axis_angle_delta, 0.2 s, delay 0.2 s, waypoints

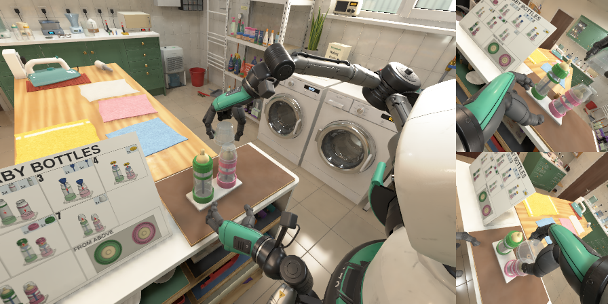R 489 -150 1107, 1 1 -100, 88 48 1, 51, tips 14 13 124, 24 79 125, 6 78 125, -10 42 56, -22 42 51. L 389 -65 960, 62 -71 -34, -75 -66 0, 70, tips 15 -5 125, 24 -90 126, 6 -90 126, -10 -41 66, -22 -39 60. Base. Camera 198 234 1420, 46 -64 -61, -78 -62 6

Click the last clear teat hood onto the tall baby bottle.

right position: 3.3 4.9 -0.6; rotation: -0.49 -0.87 0.04 0.4; gripper: 3.6; thumb: 0.2 2.4 -0.4; index: -0.2 -1.3 -0.2; middle: 0.0 -1.1 -0.2; ring: -0.1 0.1 0.0; little: 0.0 0.0 0.0
left position: 0.0 0.0 0.0; rotation: -0.34 0.08 -0.94 0.1; gripper: 7.0; thumb: 0.0 0.1 0.0; index: 0.0 0.0 0.0; middle: 0.0 0.0 0.0; ring: 0.0 0.0 0.0; little: 0.0 0.0 0.0
base: 0.0 0.0 0.0
